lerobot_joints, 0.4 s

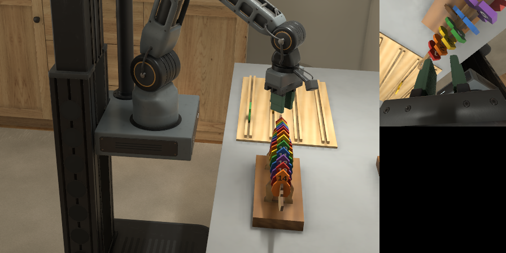R joints 26 10 108 0 62 15, 421 -178 195, 0 0 -100, -65 -76 0, 26. Torso joints 397. Base. Camera 299 -1675 888, -7 89 -46, 100 9 2
{"j1.pos": 26.2, "j2.pos": 9.6, "j3.pos": 108.4, "j4.pos": -0.1, "j5.pos": 62.0, "j6.pos": 14.6, "grip.pos": 28, "t1.pos": 396.9, "forward.pos": 0.0, "left.pos": 0.0, "turn_left.pos": 0.0}

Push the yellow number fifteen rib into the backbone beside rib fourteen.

{"j1.pos": 12.8, "j2.pos": 6.5, "j3.pos": 117.1, "j4.pos": 0.3, "j5.pos": 56.5, "j6.pos": 41.5, "grip.pos": 28, "t1.pos": 396.9, "forward.pos": 0.0, "left.pos": 0.0, "turn_left.pos": 0.0}
